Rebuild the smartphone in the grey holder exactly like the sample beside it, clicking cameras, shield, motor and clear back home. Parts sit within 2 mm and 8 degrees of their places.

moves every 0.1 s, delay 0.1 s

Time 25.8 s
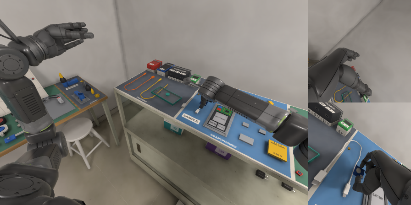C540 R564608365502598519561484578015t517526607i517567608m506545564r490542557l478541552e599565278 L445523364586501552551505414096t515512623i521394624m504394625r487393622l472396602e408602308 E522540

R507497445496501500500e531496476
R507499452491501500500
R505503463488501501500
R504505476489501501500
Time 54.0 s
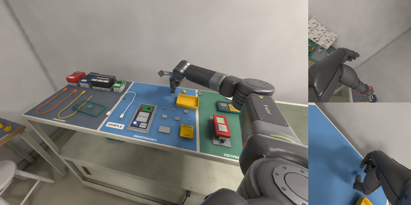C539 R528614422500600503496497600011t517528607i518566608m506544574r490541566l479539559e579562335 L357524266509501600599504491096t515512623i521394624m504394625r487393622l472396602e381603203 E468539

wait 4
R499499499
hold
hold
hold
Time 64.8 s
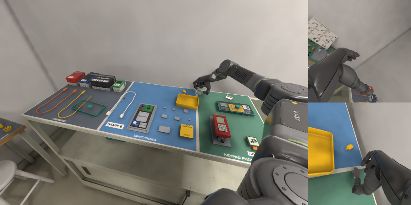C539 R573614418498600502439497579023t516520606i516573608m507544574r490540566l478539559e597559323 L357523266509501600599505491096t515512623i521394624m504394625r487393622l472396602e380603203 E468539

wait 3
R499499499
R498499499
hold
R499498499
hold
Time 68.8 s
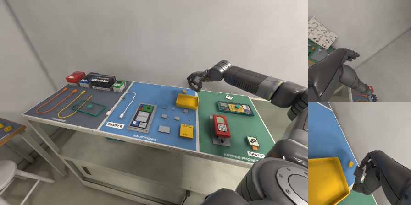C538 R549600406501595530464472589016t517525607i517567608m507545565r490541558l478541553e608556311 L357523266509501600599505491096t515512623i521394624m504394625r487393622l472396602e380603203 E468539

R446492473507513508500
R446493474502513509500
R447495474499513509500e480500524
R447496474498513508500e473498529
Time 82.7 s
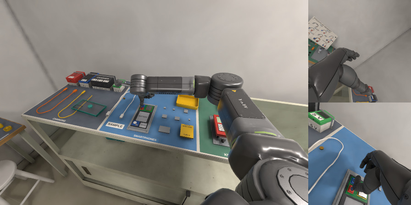C539 R482609391494598518524484596012t517527607i517565608m507544574r490540566l479539559e557561342 L357523266509501600599504491096t515512623i521394624m504394625r487393622l472396602e381603203 E468539

R461499520506499505500t500501499i501497499m500500499
R461500520500499501500t500501500i500499500m499500500
R461501520494499498500t500500499i500498499
R463501520490499495500t500501500i499501500m500500501e445495496
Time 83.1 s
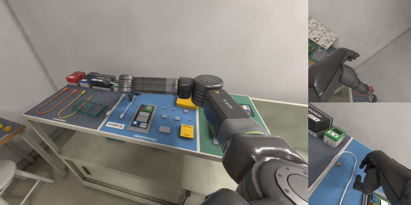C539 R465609400491598518523484596010t517529606i518564608m506544574r490540566l479539559e540562343 L357523266509501600599504491096t515512623i521394624m504394625r487393622l472396602e381603203 E468539

R467502518489498493500i500501500e440493493
R477505512490499493500
R488507506492499495500
R497506503
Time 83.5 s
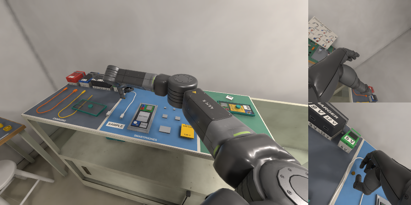C539 R455611405500600504521496598009t517529606i518565608m506544575r490540566l479539559e521560340 L357523266509501600599504491096t515512623i521394624m504394625r487393622l472396602e381602203 E468539

R501505501
R502503500
R502502499
hold
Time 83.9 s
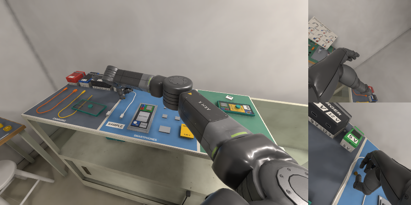C539 R455613405500600503520497598009t517529606i518565608m506544575r490540566l479539559e519561339 L357523266509501600599505491096t515512623i521394624m504394625r487393622l472396602e381602203 E468539

hold
hold
hold
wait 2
R502505501
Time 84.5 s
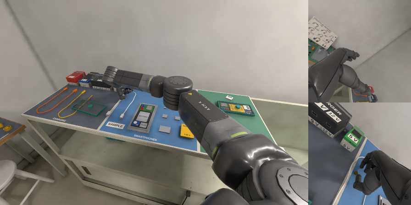C539 R455613405500600503520497598009t517529606i518565608m506544575r490540566l479539559e519561339 L357523266509501600599504491096t515512623i521394624m504394625r487393622l472396602e381602203 E468539

R502511501499501500500
R502512500
R501507499
R501503499
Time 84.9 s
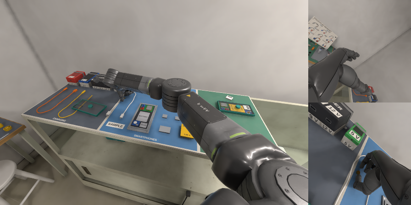C539 R455618405501600502521498598009t517529606i518565608m506544575r490540566l479539559e518564339 L357523266509501600599504491096t515512623i521394624m504394625r487393622l472396602e381602203 E468539

hold
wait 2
R501499500t500505500i500495500
hold
Ri500495500
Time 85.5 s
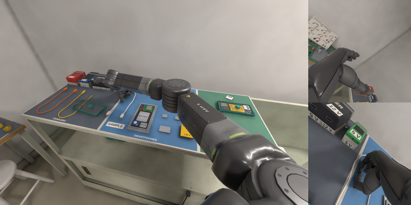C539 R455618405501600502521498598006t517531606i518563608m506544575r490540566l479539559e518564339 L357523266509501600599504491096t515512623i521394624m504394625r487393622l472396602e381602203 E468539

Ri500495500
Ri500495500
Rt500501500i500495500
Rt500499500i500499499m500500499
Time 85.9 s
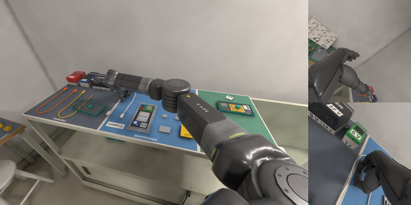C539 R455618405501600502521498598001t517534606i518558608m506544575r490540566l479539559e518564339 L357523266509501600599504491096t515512623i521394624m504394625r487393622l472396602e381602203 E468539

Rt501502499i501498498m500500497r500501498l500500499
Rt501502498i501498497r500500497l501500497
Rt501504498i501496498m500500497
Rm500500497r500500497
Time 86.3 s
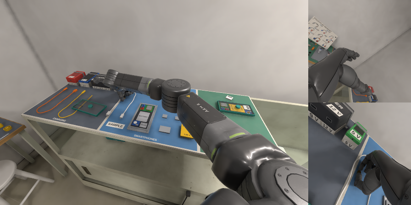C539 R455618405501600502521498598001t518534606i519557607m506544572r490540564l479539557e518564339 L357523266509501600599504491096t515512623i521394624m504394625r487393622l472396602e381602203 E468539

Ri500496499m500500497r500500497l500500498
Rm500500497l500500498
R502498499m500500497r500500497l500501498
R503492497501500501500m500500497l500501498
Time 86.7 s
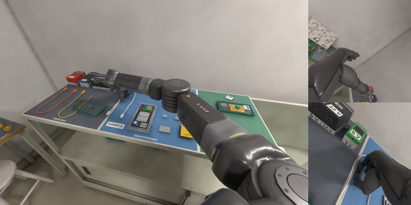C539 R455618405501600502521498598001t518534606i519557608m507544568r491540560l479539555e518564339 L357523266509501600599504491096t515512623i521394624m504394625r487393622l472396602e381602203 E468539

R504486494502500502500
R509485483505500503500m500501498r499501499l500501499
R515488471508501505500e540495510
R521491460510501507500
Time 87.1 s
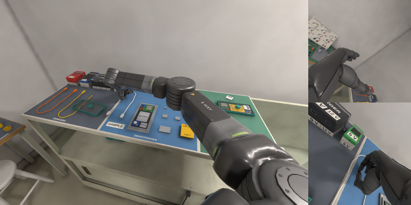C539 R458613399496600509522492597001t518534606i518557608m507544565r490541558l479541553e529562342 L357523266509501600599504491096t515512623i521394624m504394625r487393622l472396602e381602203 E468539

R524492452510501508500m500500499r500501499l500501499
R526493446507501507500
R527493442503501504500e533502500
R526493442499501500500e524496500
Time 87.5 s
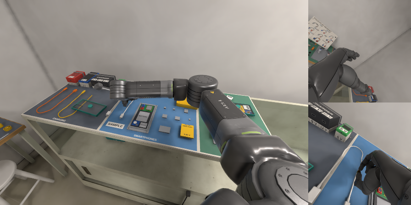C539 R467610378487597520524483596001t518534606i518557608m507544564r490542558l478541552e546563343 L357523266509501600599504491096t515512623i521394624m504394625r487393622l472396602e381603203 E468539

R524494446494502497500
R521497453491502493500
R517497461489502492500e498495500
R513501472489501492500e497489501
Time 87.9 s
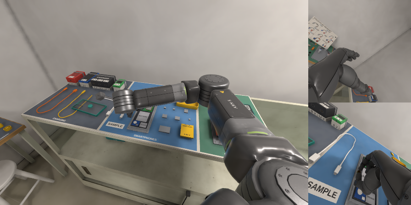C538 R475609358494599511525491596001t518534606i518557608m507544564r490542558l478541552e549562343 L357524266509501600599504491096t515512623i521394624m504394625r487393622l472396602e381603203 E468539

R508505484492501494500e496489501
R505508491495500495500e496493501
R502504497e495494500
R501504499e497496500
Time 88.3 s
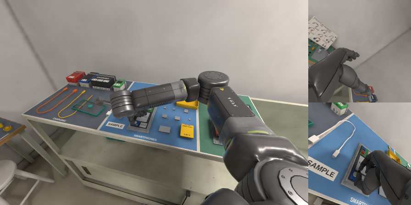C539 R478610353501600503525497597001t518534606i518557608m507544564r490542558l478541552e548558343 L357523266509501600599504491096t515512623i521394624m504394625r487393622l472396602e381602203 E468539

R500502500e498495500
Re498495500
hold
hold
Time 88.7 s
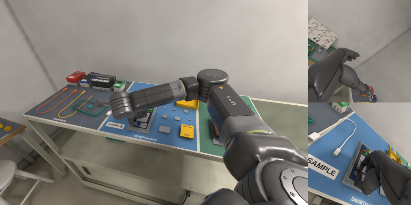C538 R477612354501600503525497597001t518534606i518557608m507544564r490542558l478541552e547556343 L357524266509501600599504491096t515512623i521394624m504394625r487393622l472396602e381603203 E468539

hold
R502502500501500503500
R503506499502500505500
R503509499
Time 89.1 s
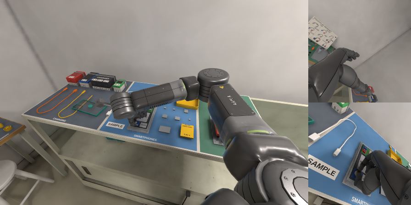C538 R478613353498600504525496597001t518534606i518556608m507544564r490542558l478541552e549557343 L357523266509501600599504491096t515512623i521394624m504394625r487393622l472396602e381603203 E468539

R502508500
R501508500
R501509500
hold
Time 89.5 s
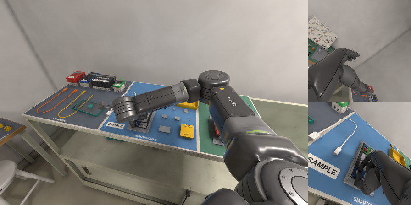C538 R477615354496600506526495597001t518535605i518557607m507544564r490542558l478541552e549559344 L357523266509500600599504491096t515512623i521394624m504394625r487393622l472396602e381603204 E468539

hold
R501505501
R502502500
R502500500
R501499500
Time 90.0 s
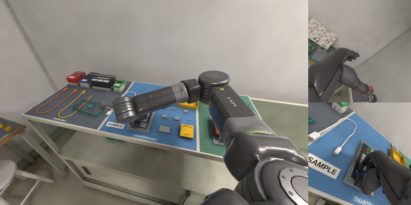C538 R477615354496600505526496597001t518535605i518557608m507544564r490542558l478541552e549559343 L357523266509501600599504491096t515512623i521394624m504394625r487393622l472396602e381603203 E468539

hold
R501500500
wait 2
R502499500t500502499i501498499
R502498500t500499500i500499500
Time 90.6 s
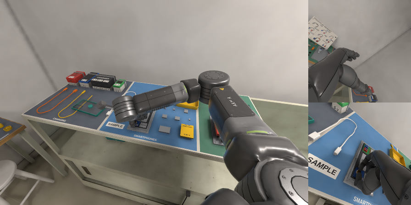C538 R478614353497600505526496597001t518535606i519557608m507544564r490542558l478541552e549558343 L357523266509501600599504491096t515512623i521394624m504394625r487393622l472396602e381603203 E468539

R501497500i500501500
R501496500t500498500i499502500
R501489500501501500500t500497500i499505500m500500501r500500501l500500501
R504481501t500492501i499510500m500499505r500500503
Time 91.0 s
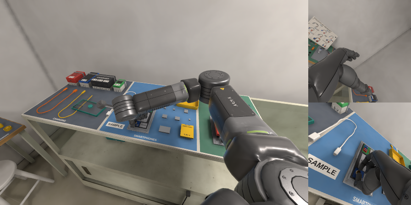C539 R478613353497600505526496596004t518533606i518559608m507544564r490542558l478541552e549558343 L357523266509501600599504491096t515512623i521394624m504394625r487393622l472396602e381603203 E468539

R515478505502502501500t498487501i498514500m500499507r500499504l501497503e515486499
R530480510503503502500i499512500m500499507l500499503
R545485515506504503500m500500505
R555490517508505503500t500498500r500500502l500500502
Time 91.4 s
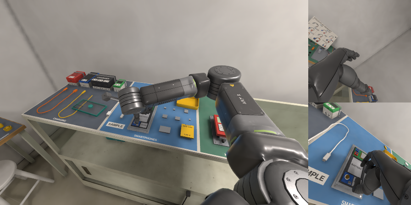C538 R491604358494599512531490595023t516520607i517573608m507543573r490541562l478540556e561554342 L357524266509501600599504491096t515512623i521394624m504394625r487393622l472396602e381603203 E468539

R559493519510506503500m500500502r500500502
R558494519511506503500r500500502l501500502e556501478
R558495519510506502500r500500502e554500474
R557495519509506500500r500500502l500500502e552501470
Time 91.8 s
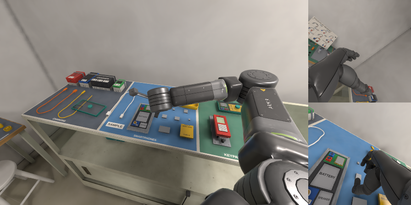C538 R511602366492597525538480590023t517520607i517574608m507543574r490541564l479540557e584554333 L357523266509501600599505491096t515512623i521394624m504394625r487393622l472396602e381603203 E468539

R557496520506507498500r500500502e546502470
R557496521503507497500
R556496521501506497500
R557496522501506497500l501499501
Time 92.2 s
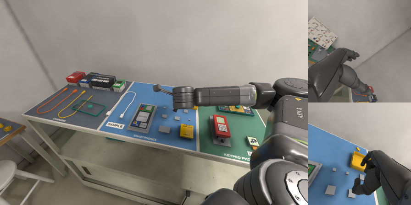C538 R535601374498595531545474585023t517520607i517574608m507543574r490541566l478540559e601555320 L357523266509501600599505491096t515512623i521394624m504394625r487393622l472396602e380603203 E468539

R557496521501506498500
R557497521501507498500
R556497521501507497500
R555497521501506497500
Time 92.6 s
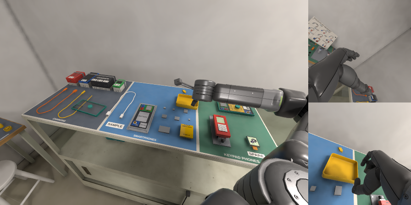C538 R561600384505595531553471580023t517520607i517574608m507543574r490541566l479539560e611556307 L357523266509501600599505491096t515512623i521394624m504394625r487393622l472396602e380603203 E468539

R555498522501506498500
R557498522501506498500
R557499521501507498500e509503484
R556500521500507497500e505503489
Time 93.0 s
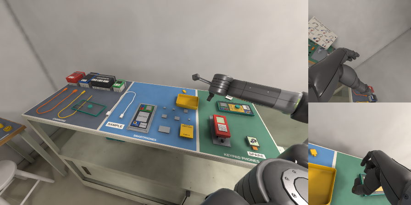C538 R585599393510594531559469575023t517520607i517574608m507543574r490541566l479539560e616556298 L357523266509501600599505491096t515512623i521394624m504394625r487393622l472396602e380602203 E468539

R555501522495507497500e501502499
R555502524489507497500
R551507524483507497500
R545513522480507496500
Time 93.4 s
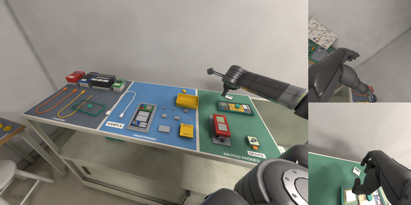C538 R608601401516598513565480573023t517520607i517574608m507543574r490541566l479539560e614556301 L357522266509501600599505491096t515512623i521394624m504394625r487393622l472396602e379602203 E468539

R531519517478508496500
R517523511479508496500e474497537
R505521505483506496500e476497530
R500514502489503497500e483498521
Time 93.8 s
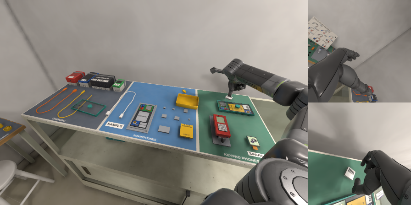C539 R615610404520597487571495570023t517520607i517574608m507543574r490541566l479539560e605556315 L357523266509501600599505491096t515512623i521394624m504394625r487393622l472396602e380603203 E468539

R498509500
R499504499499501499500
R499502499
R499501499500500500500
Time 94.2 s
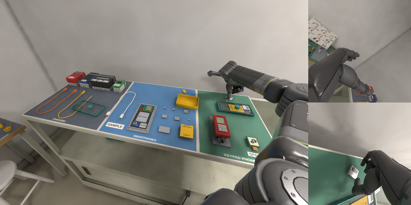C538 R615613404521596482572497570023t517520607i517574608m507543574r490541566l479539560e602556318 L357524266509501600599505491096t515512623i521394624m504394625r487393622l472396602e380603203 E468539

hold
hold
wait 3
R497498500
hold
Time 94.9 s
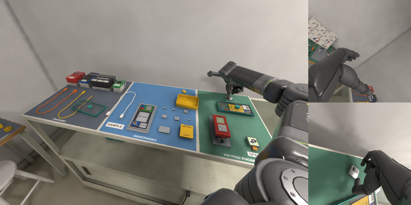C538 R615613404521596482572497570023t517520607i517574608m507543574r490541566l479539560e602557318 L357524266509501600599505491096t515512623i521394624m504394625r487393622l472396602e380603203 E468539

hold
R499499499
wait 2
R499505500
R499511500499500499500
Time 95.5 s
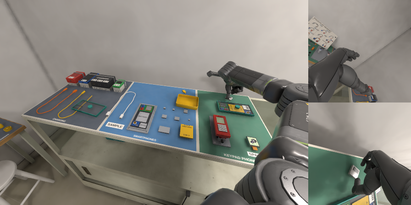C538 R615614404521596482572497570023t517520607i517574608m507543574r490541566l479539560e602557318 L357524266509501600599505491096t515512623i521394624m504394625r487393622l472396602e380603203 E468539

R499512500
R499507500
R499502499
hold
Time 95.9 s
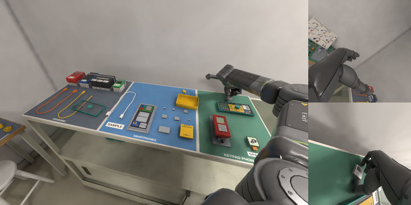C539 R615618404522596481572498570023t517520607i517574608m507543574r490541566l479539560e601557319 L357524266509501600599505491096t515512623i521394624m504394625r487393622l472396602e380603203 E468539

hold
hold
R500499500
hold
hold
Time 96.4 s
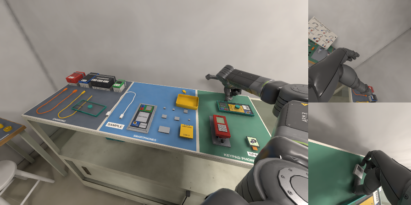C538 R615618404522596481572497570023t517520607i517574608m507543574r490541566l479539560e601557319 L357524266509501600599505491096t515512623i521394624m504394625r487393622l472396602e380603203 E468539

Rt500505500i500495500
hold
Ri500495500
Rt501503500i501495500
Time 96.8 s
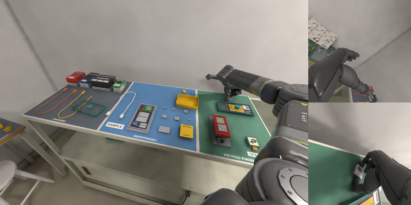C538 R615618404522596481572497570016t517524607i517569608m507543574r490541566l479539560e601557319 L357524266509501600599505491096t515512623i521394624m504394625r487393622l472396602e380603203 E468539

Ri501495500
Rt500498499i500499499
Rt499501499i500498498m500500498r500500498l500501498
Ri500498498m500500497r500500497l501500497
Rt500504499i500496499m500500497
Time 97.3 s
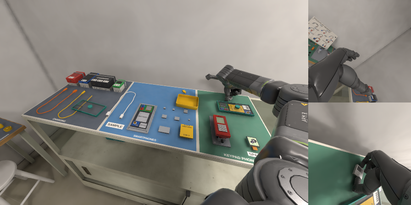C539 R615618404522596481572497570016t516524606i517567607m507543573r490541564l479539558e601557319 L357524266509501600599505491096t515512623i521394624m504394625r487393622l472396602e380603203 E468539

Rt501504499m500500497r500500497l501500497
Ri501496499m500500497r500500497
Ri501495499m500500497l500500498
Rm500500497r500500497l500500498
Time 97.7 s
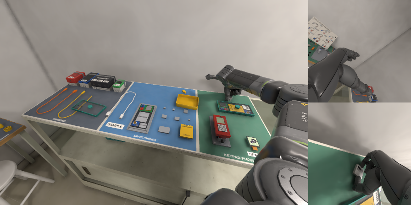C538 R615618404522596481572497570015t517525607i518567608m507543568r490540561l479539555e601557319 L357524266509501600599505491096t515512623i521394624m504394625r487393622l472396602e380603203 E468539

R499497499m500500497
R499490499501499501500
R498481499503496502500m500501498r500501498l500501499
R495474496507490503500
